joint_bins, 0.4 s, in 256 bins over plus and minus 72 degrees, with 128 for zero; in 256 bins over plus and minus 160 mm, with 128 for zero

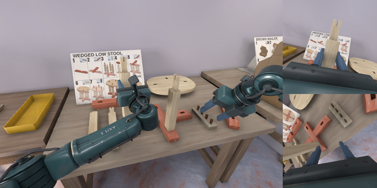R joints 24 81 -13 120 -98 73 -118, 446 -358 149, 49 17 -85, -39 -83 -39, 60. L joints 62 -5 -72 81 -35 -87 -107, 610 -62 228, 98 18 7, 19 -98 -7, 36. Torso joints 257. Base. Camera 117 -19 469, 84 -19 -51, -22 -98 0

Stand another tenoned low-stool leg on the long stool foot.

128 128 128 128 128 128 128 139 125 122 115 117 105 136 152 0 128 128 128 128
